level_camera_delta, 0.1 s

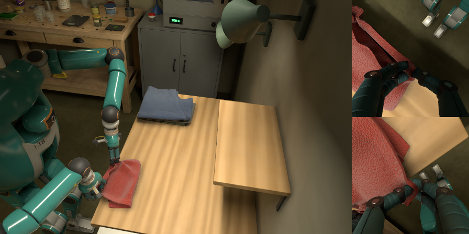R -296 951 594, 5 97 22, -73 19 -66, 0, tips 0 -5 142, 12 10 147, -12 8 145. L -264 948 763, -4 97 -23, -43 19 88, 5, tips 0 11 144, 12 -11 145, -12 -10 145. Base. Camera 1783, 2 66 75, 100 -3 0

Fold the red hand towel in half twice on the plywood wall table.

R499500500500500500500t500521487i500478488m500483491 L499498501500500500534t500520502i500482501m500483502 B500500500
